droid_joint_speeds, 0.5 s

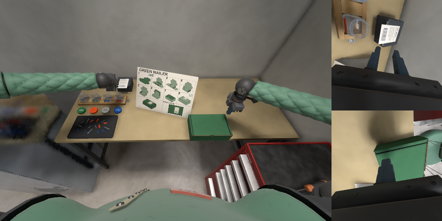R joints 47 71 -67 118 69 -80 -42, 606 -412 148, 0 0 -100, -100 3 0, 0. L joints 84 55 -111 106 28 -47 -8, 858 319 182, 71 -2 -70, 70 -2 71, 30. Torso joints 890. Base. Head -2 52. Camera 138 -4 791, 61 -2 -79, -4 -100 0

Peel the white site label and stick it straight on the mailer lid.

[0.00, 0.00, 0.00, 0.00, 0.00, 0.00, 0.00, 1.00, -0.19, -0.20, 0.04, -0.39, -0.07, 0.18, 0.03, 0.67, 0.000, 0.000, 0.000, 0.000, 0.00, 0.00]
